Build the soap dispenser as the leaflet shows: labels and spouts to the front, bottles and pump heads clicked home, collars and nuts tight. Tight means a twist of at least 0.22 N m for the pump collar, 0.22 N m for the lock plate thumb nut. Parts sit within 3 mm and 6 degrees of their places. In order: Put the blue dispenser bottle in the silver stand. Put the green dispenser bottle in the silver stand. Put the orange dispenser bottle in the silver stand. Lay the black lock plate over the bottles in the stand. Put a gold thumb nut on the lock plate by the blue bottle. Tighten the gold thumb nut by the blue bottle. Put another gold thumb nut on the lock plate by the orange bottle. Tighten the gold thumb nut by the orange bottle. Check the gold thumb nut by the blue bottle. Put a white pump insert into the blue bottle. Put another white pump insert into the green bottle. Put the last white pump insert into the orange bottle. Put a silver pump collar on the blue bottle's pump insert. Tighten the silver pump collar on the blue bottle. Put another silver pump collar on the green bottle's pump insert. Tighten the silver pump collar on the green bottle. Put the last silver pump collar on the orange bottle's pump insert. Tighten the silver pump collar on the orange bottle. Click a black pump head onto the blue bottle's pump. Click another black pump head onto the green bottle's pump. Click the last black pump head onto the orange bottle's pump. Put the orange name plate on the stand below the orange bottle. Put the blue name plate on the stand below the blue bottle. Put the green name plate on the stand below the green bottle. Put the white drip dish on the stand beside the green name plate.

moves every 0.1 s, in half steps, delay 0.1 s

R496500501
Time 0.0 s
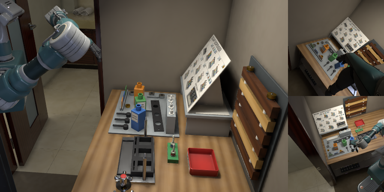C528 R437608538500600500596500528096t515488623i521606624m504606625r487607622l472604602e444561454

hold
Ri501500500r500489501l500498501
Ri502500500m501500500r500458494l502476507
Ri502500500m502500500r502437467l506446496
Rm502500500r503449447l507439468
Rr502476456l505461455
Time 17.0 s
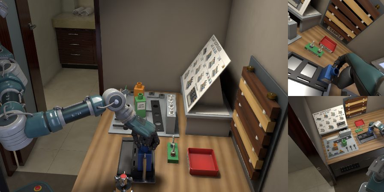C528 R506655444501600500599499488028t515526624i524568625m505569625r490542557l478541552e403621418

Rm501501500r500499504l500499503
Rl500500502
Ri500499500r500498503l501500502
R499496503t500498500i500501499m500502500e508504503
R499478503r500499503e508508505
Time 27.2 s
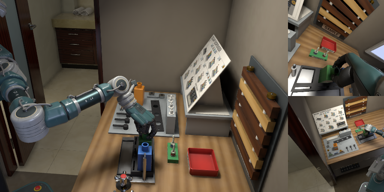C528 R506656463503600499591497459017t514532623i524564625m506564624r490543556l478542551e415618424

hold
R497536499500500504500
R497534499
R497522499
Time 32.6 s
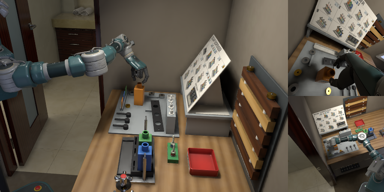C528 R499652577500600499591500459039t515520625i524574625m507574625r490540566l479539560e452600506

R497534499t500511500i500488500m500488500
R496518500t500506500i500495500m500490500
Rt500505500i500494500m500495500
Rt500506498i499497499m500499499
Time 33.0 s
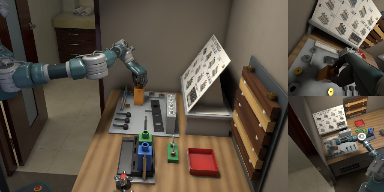C528 R499657577500600499591500460021t515529625i524565626m507564626r490540566l479539560e452602506

Rt501517494i499492497m499494497r500500497l500500498
Rt502521492i498491497m499492496
Rt502519493m499491496r500500497l501500497
Rt502521493i498488497m500490496r500500497l501501497
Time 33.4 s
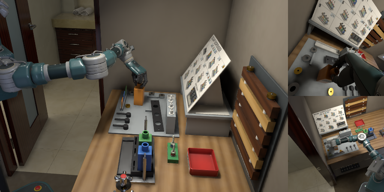C528 R499657577500600499591500460018t515532624i524564625m506564625r490540563l479539558e452602506

Rt502522492i499487496m500489496
R497496499t502524491i498486495m500488495r500500497l500500498
R497480497r500501497l500500498
R496460491l500500498
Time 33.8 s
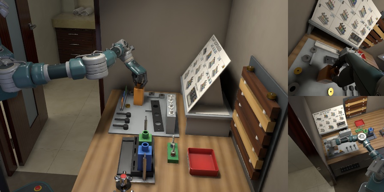C528 R499657577500600499591500460017t515532624i524563625m506564625r490540560l479540555e452602506

R499444468501498497500t503524491r500501497l500501498e500476466
R501436442e499472436
R501432412503496497500e498476411
R502432397503496497500i499487496r500501499l500501498e493482396
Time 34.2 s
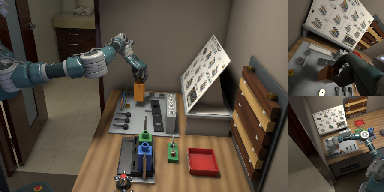C528 R499645568501600500592499461017t515531624i523563625m506563625r490541557l478541553e452598499

R502434388503496497500e486490390
R502436388502496495500e480498392
R502440388502496495500r500501499e474502397
R502444386503496497500e469510402
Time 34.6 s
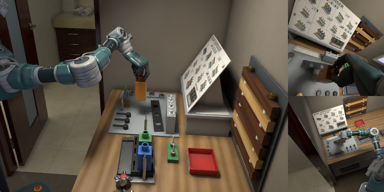C528 R501629541505600503593496464017t515531624i525563625m506563625r490542556l478542551e448595469

R503446383503494497500t503523492i497488496m500489496e464516405
R504446381502494495500e460518410
R502450382502496495500
R502456382503496497500t503521493i498489497m499490496
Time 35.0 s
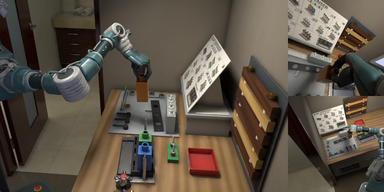C528 R502619518508600505594495467017t515531624i524563625m506563625r490543556l478542551e441598454

R503474379503496497500
R503492379503494497500t502520493
R504510385502494495500t501519493m500491496
R503526401502496495500t501518494i499489496
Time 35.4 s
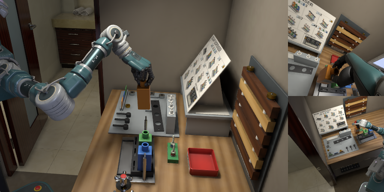C528 R503615492509599509595493471017t515531624i523564626m505563625r490543556l478542551e431606438

R500548434t501517494
R499570464t502518494
R499594485t502520493
R497608497t502522492i498489496m500490496e466530477
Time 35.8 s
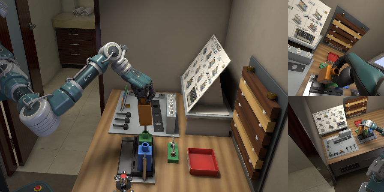C528 R504627479511599510596492472017t515531624i524563625m506563625r490543556l478542551e421615429

R496592500t502523492i497488496
R496562501502500499500
R496532501
hold
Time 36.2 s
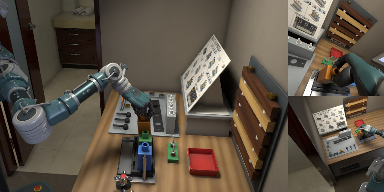C528 R504645479511599510596492472017t515531624i523563625m506563625r490543556l478542551e415620425

hold
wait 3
R498496501
hold
hold
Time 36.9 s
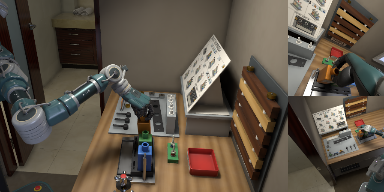C528 R504645479511599510596492472017t515531624i523563625m506563625r490543556l478542551e415620425

hold
R496512500501498497500
R496524500502496495500
R495520498
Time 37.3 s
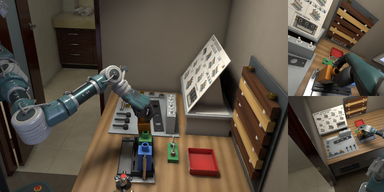C528 R504648479512599511596491473017t515531624i523563625m506563625r490543556l478542551e413620424

R492506497
R490500497
R492498497
R501502504494500507500
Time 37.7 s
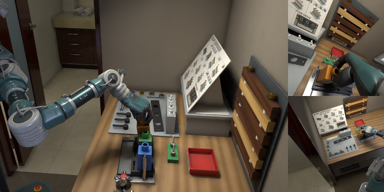C528 R503649478513599511596490474017t515531624i523563625m506563625r490543556l478542551e412621423

R512506515488502513500
R519510523484502515500
R519510521486500514500
R509504514492500507500
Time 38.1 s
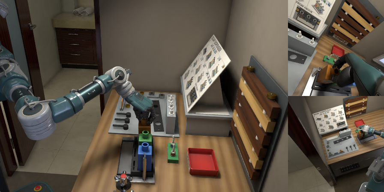C528 R507651481503600502596498474017t515531624i523563625m506563625r490543556l478542551e421616428

hold
hold
R497498499500500500500
R498498501
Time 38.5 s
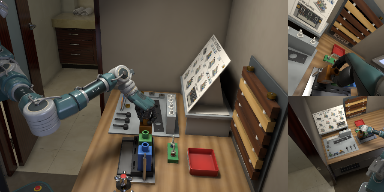C528 R507652481502600501596498473017t515531624i523563625m506563625r490543556l478542551e422615429

R498506501
R496518501
R496524500
R497522499
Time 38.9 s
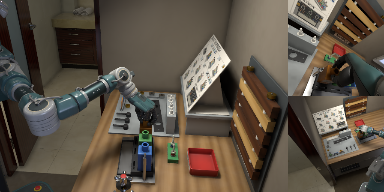C528 R507655482502600500596499473017t515531624i523563625m506563625r490543556l478542551e422615429

R498518501
R497522499
R497528499
R497536499t503525491i498487496m500489496
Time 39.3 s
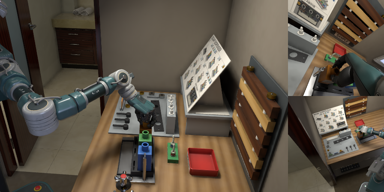C528 R507656482503600501596497474017t515531624i523563625m506563624r490543556l478542551e422615429

R497536499t503527489m500488495
R499538498t504529488i499486495m500487495
Ri498485495
Rt504530487i498484494m500486494
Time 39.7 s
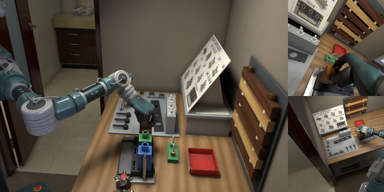C528 R507656482503600502596497474017t515532623i524563625m506564624r490543556l478542551e421615429

Rt504531487
R499528498
R498516501
R498504501
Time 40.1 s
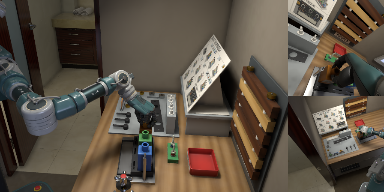C528 R507656482502600501596498473017t515531623i524562625m506563624r490543556l478542551e422615429

R498496501
R496494501
R497494503t504529488i498486495m499487495
Rt503528489i498487496m499488496
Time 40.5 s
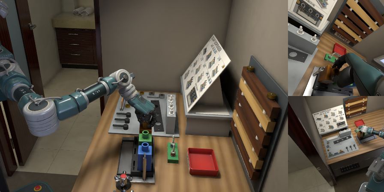C528 R507656481502600501596499473017t515531624i524562625m506563624r490543556l478542551e422615429

Rt503527490
Rt503526490i497488496m500489496
Rt501513496i499494498m500495498
Rt500500499i501500500m500500499
Rt500499500i501501500m500501500
Rt500499500i500502500m500501500
Rt500499500i500502500m500502500
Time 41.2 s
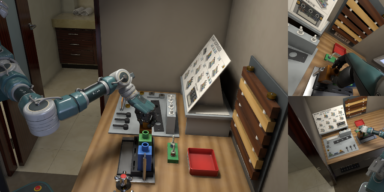C528 R507656482502600500596498473020t514529624i525564625m505564624r490543556l478542551e422615429

Rt500498500i500503500m500503500
R497498499t501492500i500507500m500508500r500500503l500499503
Rt501493500i499506500m501507500r500499504
Rm501504500r500498507l501498506
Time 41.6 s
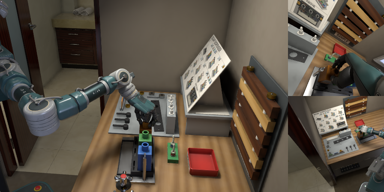C528 R507655482502600500596498474031t515524624i525569625m505570625r490542557l478541552e422615429

Rt500499500i499502500l500499504
Rr500500504l500500503
Rr500500502l500500502
R496488501r500500502
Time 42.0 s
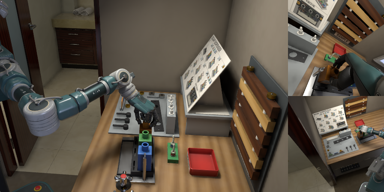C528 R507655482502600500596498473036t515521624i524572625m506572625r490541563l478540557e422615429

R496468501
R498452507502502499500r500500502l501500501
R503448518501506497500
R509456541502514493500
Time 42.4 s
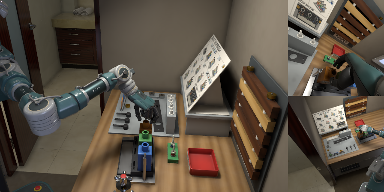C528 R507650482502600501596499473036t515521624i524572625m506572625r490541565l478540558e422615430

R519470572505526490500l500499501
R525488595507534485500e560460567
R530504608506540483500e569456587
R531514610504542481500e569458602
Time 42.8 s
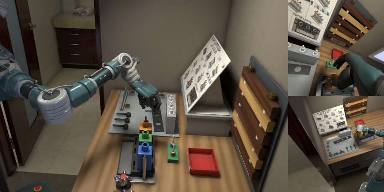C528 R512644496510599503590493457036t515521624i524572625m506572625r490541566l479539560e433609440

R530524613504540481500
R531528610503538480500
R528536609501538480500
R524540598500534483500
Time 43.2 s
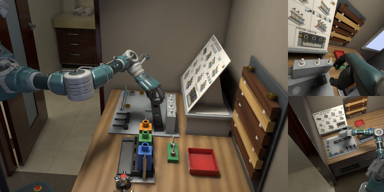C528 R521649523526597499568481429036t515521624i524572625m506572625r490541566l479539560e450602472

R519544578499526485500e525516617
R513554551500518489500e513520585
R505570524500510496500
R500574506
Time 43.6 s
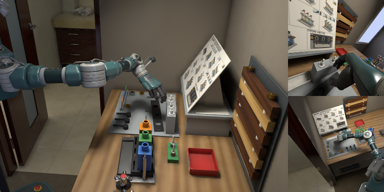C528 R525661538534594494553475419036t515521624i524572625m506572625r490541566l479539560e453606491

R498562501
R496540500
hold
hold
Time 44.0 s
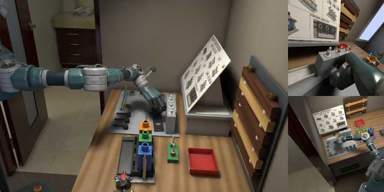C528 R525673538534594494552475418036t515521624i524572625m506572625r490541566l479539560e453611493

hold
R498498501
R498498501499500498500
hold
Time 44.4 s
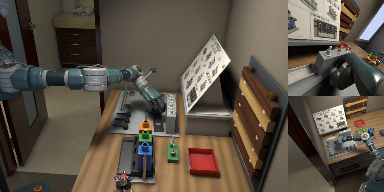C528 R526673538534594494552475418036t515521624i524572625m506572625r490541566l479539560e453611493

hold
R496516500
R494534500
R493540503
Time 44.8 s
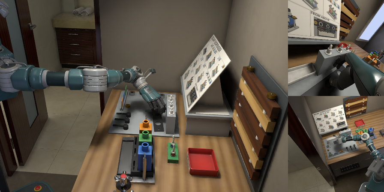C528 R525676538535594493552475418036t515521624i524572625m506572625r490541566l479539560e454613493

R489534506500500500500
R480520510e500504511
R473506512
R468496516
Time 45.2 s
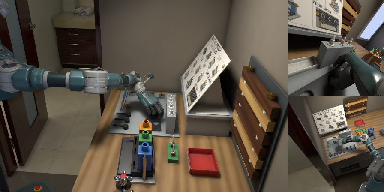C528 R522681540535594493552475418036t515522624i524572625m506572625r490541566l479539560e454614495

R467496515
R479488508
R494478502
R499466498
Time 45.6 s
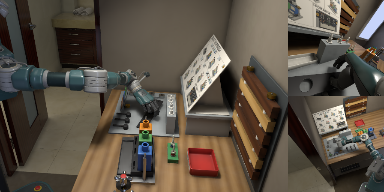C528 R518680542535594493552475419036t515522624i524572625m506572625r490541566l479539560e454614495

R497460499
R498472501
R496490501
hold
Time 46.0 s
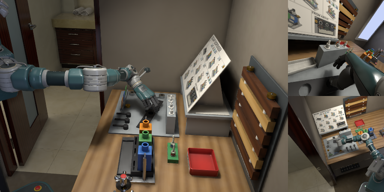C528 R518674542535594493552475418036t515522624i524572625m506572625r490541566l479539560e454611493

hold
R497498499
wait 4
R494480500503488507500
R493462503506474515500t500496500i500504500m500504500
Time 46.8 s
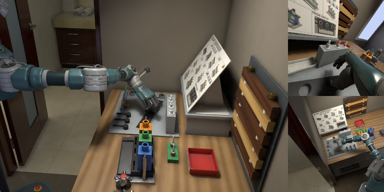C528 R518673542533594495556477420036t515522624i524572625m506572625r490541566l479539560e453610492

R491458505507460523500t500491500i500509500m500509500e494468449
R491466510505448530500t500489500i500511500m500511500
R492474514504446533500
R492486514501450532500
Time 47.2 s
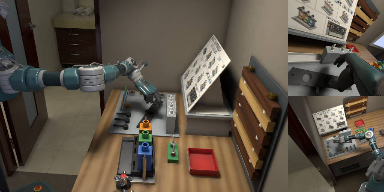C528 R516666544515599506579491440054t515513624i524582625m506582625r490541566l479539560e452606483

R493510509500462522500
R496530506499476513500
R496540501
R496538501500496500500
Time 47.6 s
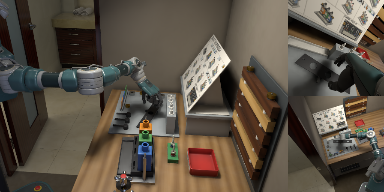C528 R515670546498600507592505461059t515510624i524584625m506584625r490541566l479539560e452606479

R496524500
hold
hold
hold
R498518501
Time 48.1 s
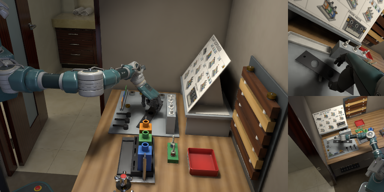C528 R515674546498600507592504462059t515510624i524584625m506584625r490541566l479539560e452609479

R498536501499500498500t500504500i500497500m500498500
R498540501t500510500i500491500m500492500
R497530499t500512500i500488500m500489500
R496516500t500503500i500499500m500499500
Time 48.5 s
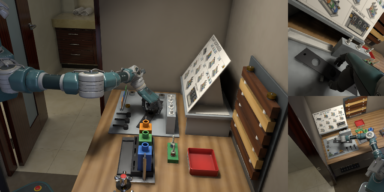C528 R515680546499600506592504462052t515514624i524581625m506581625r490541566l479539560e452611480

Rt500506500i500499500m500499500r500500498l500501499
R496504501500500500500t501508499i500498499r500500497l501501498
Rt501509499i499494499m500496499l501500497
Rt501510498i499494499m500495499r500500497l500500497
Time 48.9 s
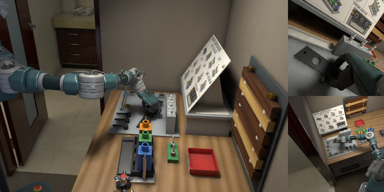C528 R515683546499600507592503461045t515518624i524577625m506578625r490541564l479539558e452612480

Rt501511498i499493499m500494499
Rt501513498r499501498l500501498
Rt501514498i500493499m500494499r499501498
Rt501515498i500492500m500493499
Rt501516497i499491499l500500499
R497498499
R497488499t502518496i499490498m500492498r500500498l500500499
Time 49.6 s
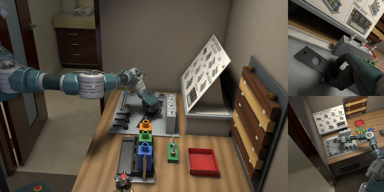C528 R515682546499600507592503462043t515519624i524577625m506577625r490541560l478540555e452612480

R497474499t502519496m500491498
R495452493t502521495i499488498m500490497r500501498l501501499
R494432485500498500500t502520495m499491498e493472477
R494406468500496500500t502522495i499489499m499490498l500501499
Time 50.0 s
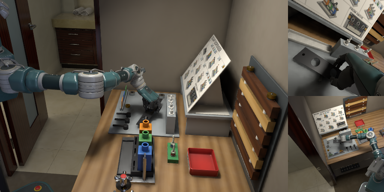C528 R515673544499600507593503462036t515523624i523573625m507574624r490542558l479541553e451608477

R493390453499494498500t502523494i499489498r500500499
R493382447497494499500t503525493i499487498m500489498l500500499
R490386446498494501500r500501498
R490404446498492501500t503520495i499490498m500491498l500500499e481478456
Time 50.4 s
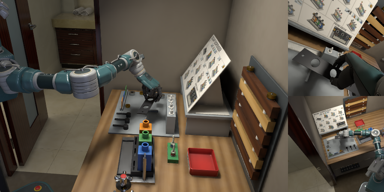C528 R514649533499600506594503466035t514523624i524572625m506573625r490542557l478541552e447603466

R491428437498492501500t503516496i499493498m500493498e476486449
R490454416498490501500t502512498i499495499m500495499l500501499
R487476394497486499500t502509498i500497499m500497499
R484490380496484500500t501507499i500498500m499498500l501500500
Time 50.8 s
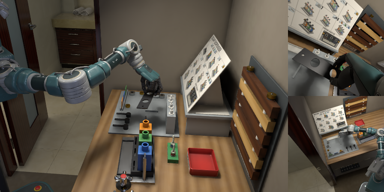C528 R512638515499600504597502474036t515522625i524572625m507573625r490543556l478542551e440603451

R483498376496484500500t501506499m499499500r500499501l501499501
R483504376497484499500t501508499i499497500m500498500r500499502l501499502
R485508375497484499500t501509498i499496499m500497499
R485514375496484500500m500496499
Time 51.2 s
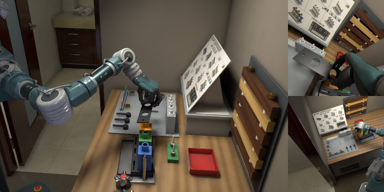C528 R509639491499600502599502484036t515522625i524573626m506574625r490542558l478541552e430610437

R484520380496484500500t501508498r500500499
R486524396497486499500t501510498i500495499l500500499
R489528419497490499500t502514497i500493499m500494499e455536472
R492536452t502517496i499492499m500493498r500501499e470528483
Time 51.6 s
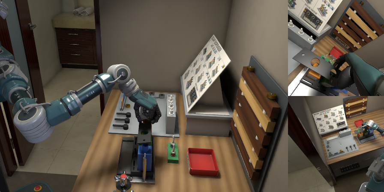C528 R507644465499600499600501496036t515522624i524573625m506573625r490542557l478541552e414621424

R497540480499498498500l500501499e481514490
R496526495t502515497i499493499r500501499
R496506500t502514497i500494499m500495499
R496500501500500500500t502512497i500495499m500496499
